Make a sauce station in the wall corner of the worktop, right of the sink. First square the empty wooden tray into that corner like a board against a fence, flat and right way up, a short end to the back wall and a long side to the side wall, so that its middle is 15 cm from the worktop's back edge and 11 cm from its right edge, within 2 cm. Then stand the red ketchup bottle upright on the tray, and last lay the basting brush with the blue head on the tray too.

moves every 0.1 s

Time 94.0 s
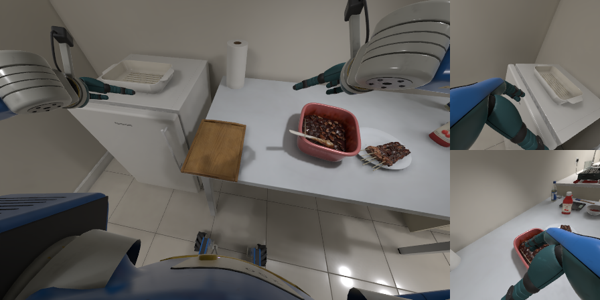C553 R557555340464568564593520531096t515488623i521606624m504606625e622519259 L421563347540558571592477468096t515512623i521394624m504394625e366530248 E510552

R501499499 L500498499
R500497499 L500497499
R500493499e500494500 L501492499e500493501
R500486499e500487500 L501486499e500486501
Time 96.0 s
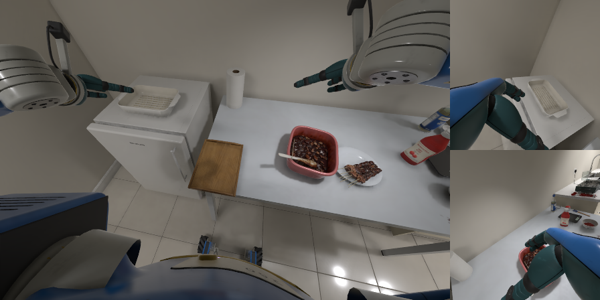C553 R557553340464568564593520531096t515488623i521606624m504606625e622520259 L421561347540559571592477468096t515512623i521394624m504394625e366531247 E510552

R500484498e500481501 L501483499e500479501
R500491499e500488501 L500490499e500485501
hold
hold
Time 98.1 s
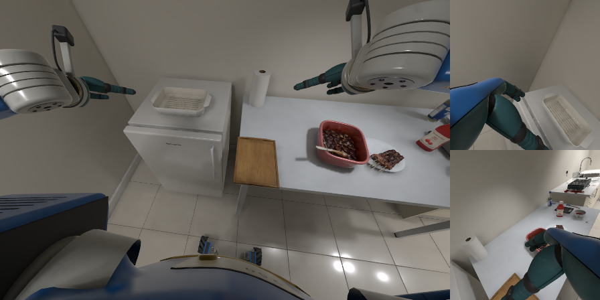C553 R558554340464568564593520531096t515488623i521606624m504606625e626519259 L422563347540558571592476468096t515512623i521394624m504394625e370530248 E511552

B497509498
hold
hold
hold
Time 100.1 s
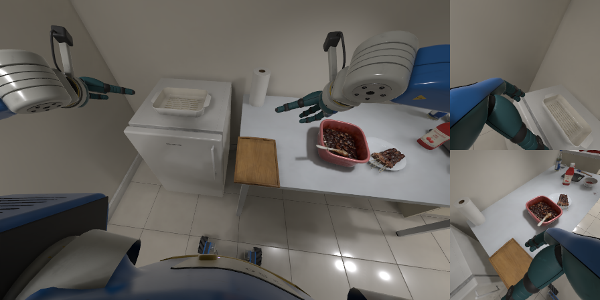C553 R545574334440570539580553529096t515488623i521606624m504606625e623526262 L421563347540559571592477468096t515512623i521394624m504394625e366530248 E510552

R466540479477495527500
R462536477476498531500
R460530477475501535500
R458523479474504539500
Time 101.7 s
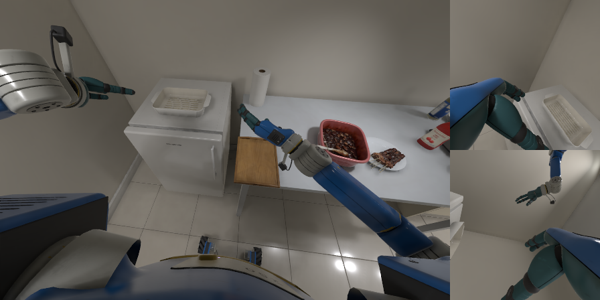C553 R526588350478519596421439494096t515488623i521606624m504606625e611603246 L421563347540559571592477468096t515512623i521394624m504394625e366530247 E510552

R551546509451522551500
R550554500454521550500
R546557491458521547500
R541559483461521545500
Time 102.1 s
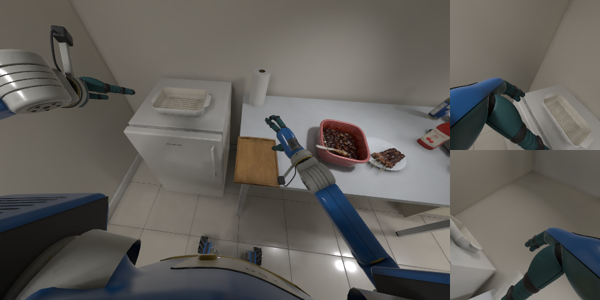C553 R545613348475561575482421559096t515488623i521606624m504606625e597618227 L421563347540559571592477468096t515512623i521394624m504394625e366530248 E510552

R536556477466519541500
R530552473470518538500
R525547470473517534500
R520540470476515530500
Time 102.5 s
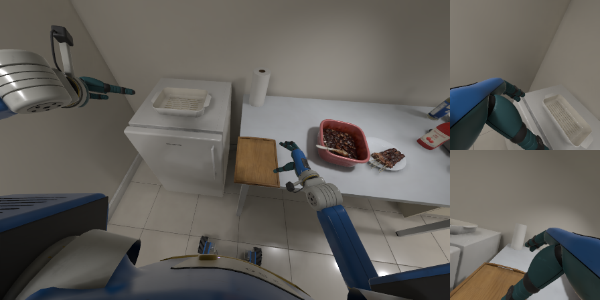C553 R556634337456571555534456583096t515488623i521606624m504606625e585624211 L421563347540559571592477468096t515512623i521394624m504394625e366530248 E510552

R516533472481513525500e477504474
R512526476485511520500e479503479
R508520480488508515500e483502484
R505513485492505510500
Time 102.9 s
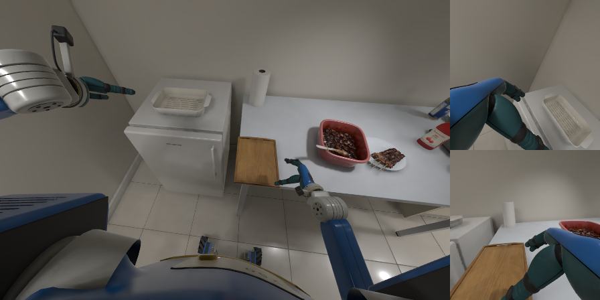C553 R560645327444567548554485583096t515488623i521606624m504606625e577625202 L421563347540559571592477468096t515512623i521394624m504394625e366530248 E510552

R503507491496503506500
hold
hold
R501498500500500500500
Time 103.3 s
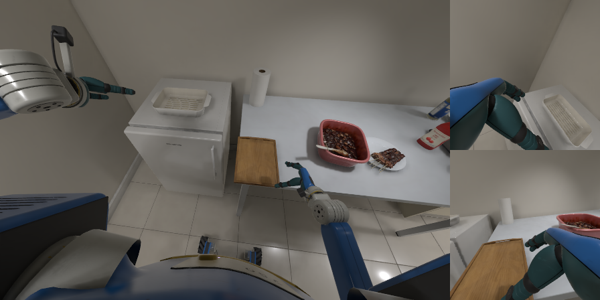C553 R560646326442566548556489582096t515488623i521606624m504606625e576625200 L421563347540559571592477468096t515512623i521394624m504394625e366530248 E510552

hold
hold
L499499498
L494501498500499500500
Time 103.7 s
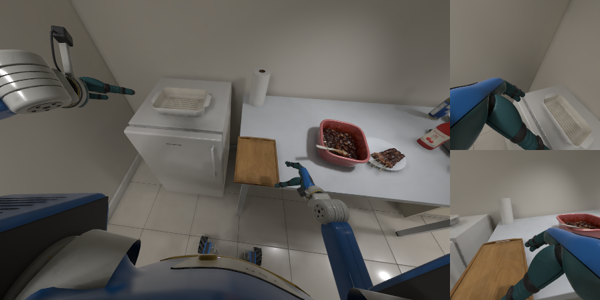C553 R560646326442567547556490582096t515488623i521606624m504606625e576625200 L420563347540559571592477468096t515512623i521394624m504394625e366530248 E510552

L488503498500497499500
L482506498501495499500e496512490
L477509497501494498500e495518486
L472514495500494497500e496523483
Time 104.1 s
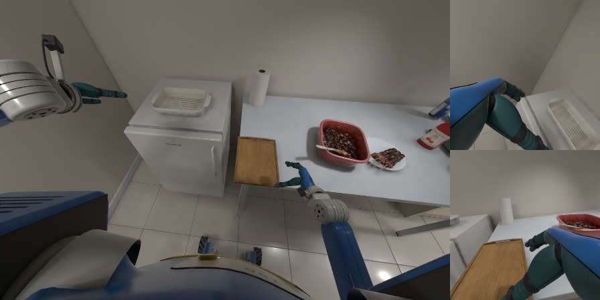C553 R560646326442567548556489582096t515488623i521606624m504606625e576625200 L413566347537557573593475473096t515512623i521394624m504394625e364535244 E510552

L469519493500493497500e496525479
L469525492500493496500e497530478
L471532491499492495500e498537480
L474538490498492493500e501544480
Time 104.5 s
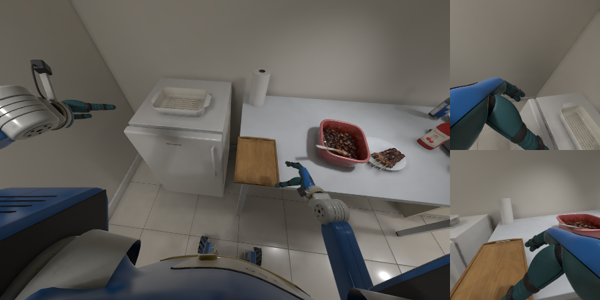C553 R560646326442567547556489582096t515488623i521606624m504606625e576625200 L400576345533556576594469482096t515512623i521394624m504394625e363547235 E510552

L481546490498493492500e504549482
L491552491498495490500e508554484
L503559491497497489500e513561487
L518562494496499488500e518564492
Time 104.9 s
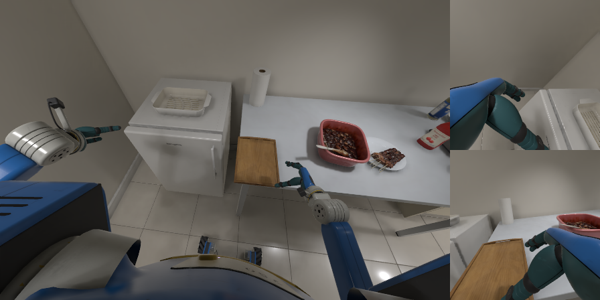C553 R560646326442567548556489582096t515488623i521606624m504606625e576625200 L397601341535554576589455491096t515512623i521394624m504394625e366569229 E510552

L535564496496502487500e524565497
L551562500497505487500e529563503
L561558504498509492500e532559509
L562551508500514501500e531549515
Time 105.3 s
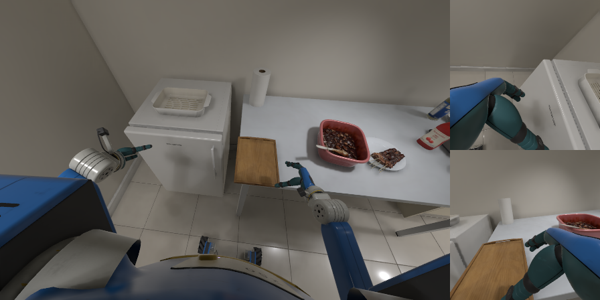C553 R560646326442567548556489582096t515488623i521606624m504606625e576625200 L418626342549551571581443485096t515512623i521394624m504394625e378595229 E510552

L564546510501519509500e530542518
L569541510503522512500e530537521
L575535507504523513500e530532522
L580529503506524513500e531528523
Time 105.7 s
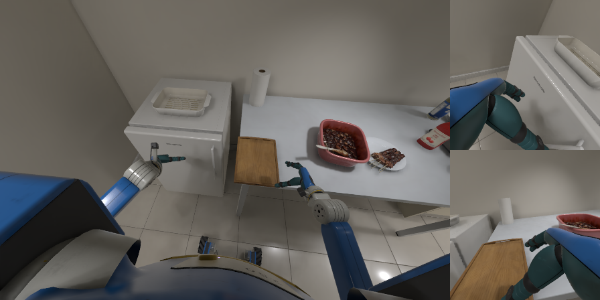C553 R560646326442567548556489582096t515488623i521606624m504606625e576625200 L447643345559557556580458458096t515512623i521394624m504394625e390611238 E510552

L584521499507525514500e531525523
L583514495509525513500
L583508492510525513500
L578503488511524512500
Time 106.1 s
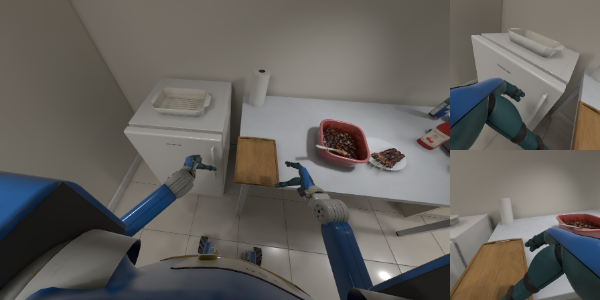C553 R560646326442567548556489582096t515488623i521606624m504606625e575625200 L480649343565563542566480428096t515512623i521394624m504394625e403620246 E510552

L573498485511522511500e525512520
L565496484511520509500e521509518
L557494483511518508500e519507516
L548493484510515507500e517505512
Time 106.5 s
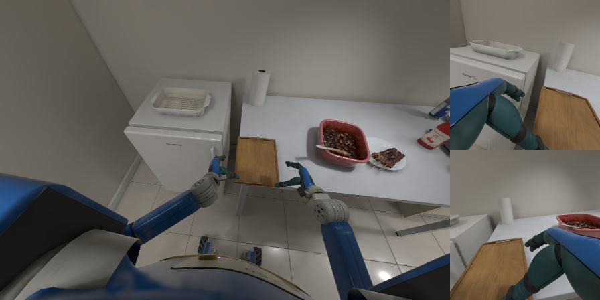C553 R560646326442566548556490582096t515488623i521606624m504606625e575625200 L506648336567566534545500411096t515512623i521394624m504394625e413624254 E510552

L538493485508512505500e514504510
L528494488506510504500e510502507
L519495491505507503500e507502505
L510497495e503500503
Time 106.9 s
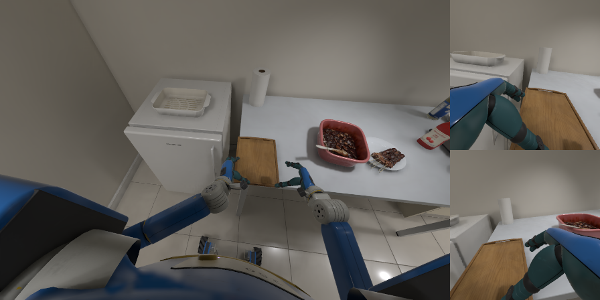C553 R560646326442566548556489582096t515488623i521606624m504606625e575625200 L517646332567567532534510407096t515512623i521394624m504394625e418626257 E510552

L503499497501501500500e501500502
L500498499
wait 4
L499498499
L498498499
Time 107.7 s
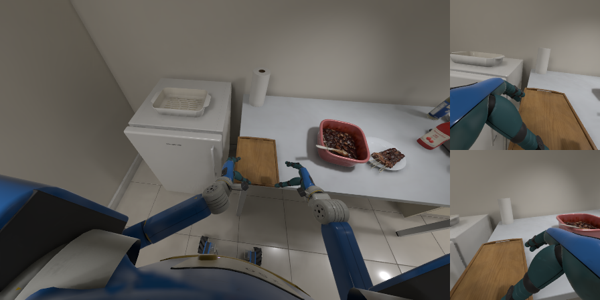C553 R560646326442566548556490582096t515488623i521606624m504606625e575625200 L518646331567567532534511406096t515512623i521394624m504394625e418626257 E510552

L498498499
hold
hold
R497505509501499498500t500503501i500497501m500496500 L502505509501502501500t500497501i500503501m500504500
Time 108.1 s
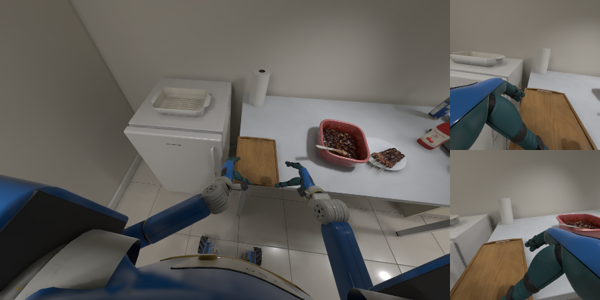C553 R560646326442567548556489582096t515488623i521606624m504606625e575625200 L517646332567567532534511406096t515512623i521394624m504394625e418626257 E510552

R494511519502497497500t500505501i500495501m500495500 L504511519502503502500t500496501i500505501m500505500
R492516528502495496500m500495500 L506516527503504503500t500495501m500505500
R493518531502495496500t500506500i500494500m500495500 L507519529504505503500t500494500i500506500m500505500
R492519532503495496500t500505500m500495500 L508520530504505503500t500495500m500505500e507496524
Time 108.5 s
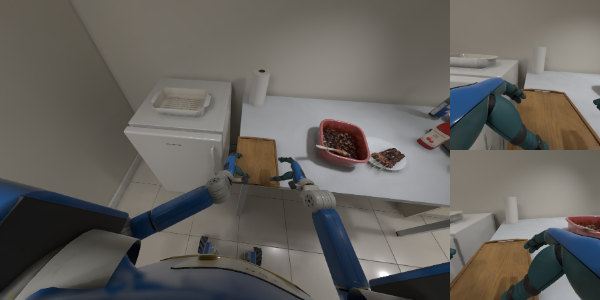C553 R557653338443568546550484585088t515495624i521598625m504599625e577627210 L520653342567568531527516405088t515505624i521402625m504401625e420625264 E510552

R492519529503496496500t500506501i500497501m500498500 L507519527504505503500t500490501i500506501
R493518520502496496500t500516501i500491501m500494500 L505518519503504503500t500498500i500501500m500501500
R495518510t500499500i500499500m500499500 L502518510502503502500t500501500m500501500
R497517501501499499500t500495499i500502499 L500518501
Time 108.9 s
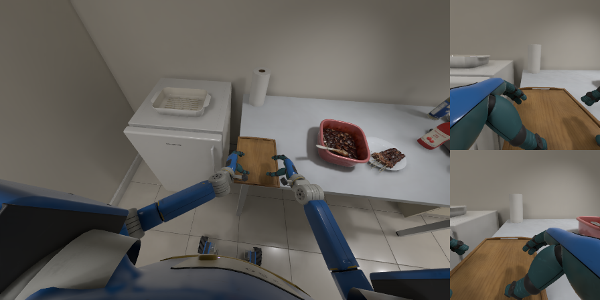C553 R555661345444569545545480587073t515505625i521592626m504595625e580627219 L522661349566569530522520405082t516501625i521405626m504403625e424624270 E510552

R498515495 L499516495i500499500
R499509495 L500509494
Rt500499500 L500502497
hold
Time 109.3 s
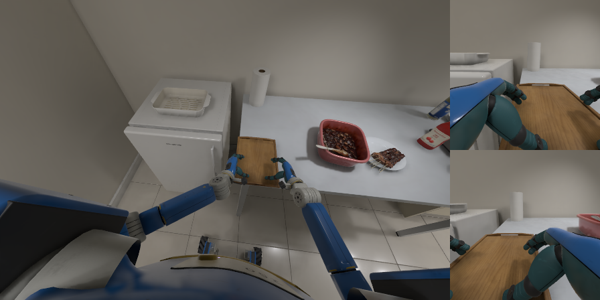C553 R555665344444569545545479587084t515497624i521596625m504596625e579627219 L522665348566569530521521405084t515503624i521404626m504404625e425625268 E510552

hold
hold
L499499499
R499497498
hold
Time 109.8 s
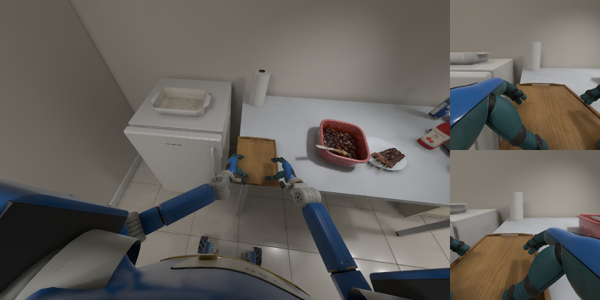C553 R554665344444569545545480587084t515497624i521596625m504596625e579627219 L522665348566569530521521405084t515503624i521404626m504404625e425625268 E510552

hold
R499498499
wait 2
R500500499 L500499499
R500502499 L500501499
R499504500 L500504499
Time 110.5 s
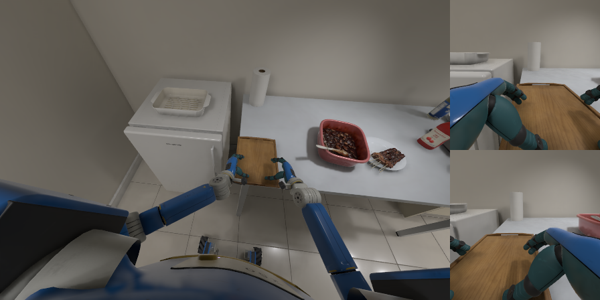C553 R554665344444569545545480587084t515497624i521596625m504596625e579627219 L522666348566569530521521405084t515503624i521404626m504404625e425625267 E510552

R499504500 L499505500
R499504499 L499504500
R500504499 L500505499e501500501
R499498500 L500498499t497500500
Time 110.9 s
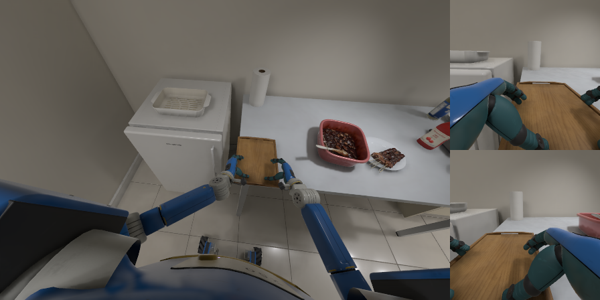C553 R555667344444569545545479587084t516497624i521596625m504596625e580627220 L522667349566569530522520404084t518503625i521404626m504404625e426625268 E510552

hold
Lt496501500
Lt497500500
hold
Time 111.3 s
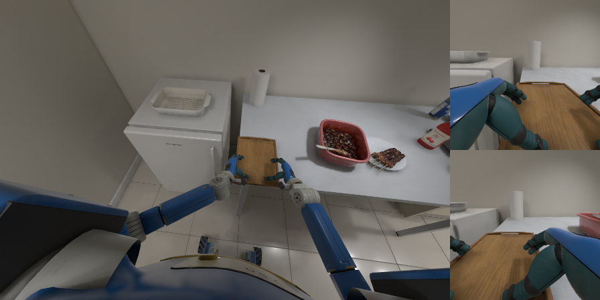C553 R554667344444569545545480587084t515497624i521596625m504596625e579627219 L522667348566569529521520404084t516503625i521404626m504404625e425625268 E510552

Lt497500499
R499498496 L499499497
R499498490 L498498491
R498498485 L497498485
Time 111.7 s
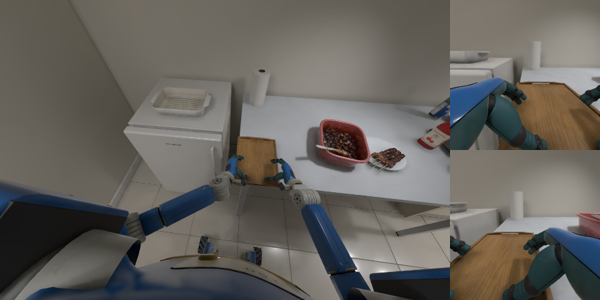C553 R554666342444569545545480587084t515497624i521596625m504596625e579627218 L522667347566569530522520404083t515502624i521404626m504404625e425625266 E510552

R498497481 L497498481
R498497477 L497498477501500500500t498501500
R497498471 L497498471
R496500466501500500500 L496499466t499502500
